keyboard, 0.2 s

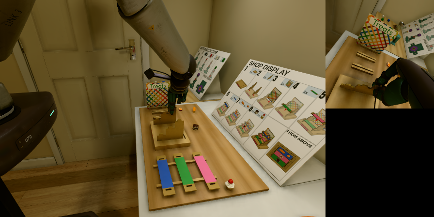R 35 302 594, -7 100 3, 6 -3 100, 0, tips 14 37 125, 23 50 125, 7 54 125, -10 41 62, -22 40 57. Base. Camera 392, 0 45 90, 100 0 0

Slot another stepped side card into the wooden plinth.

> z4 thumb 0 -5 0 index -1 2 1 middle 0 4 0
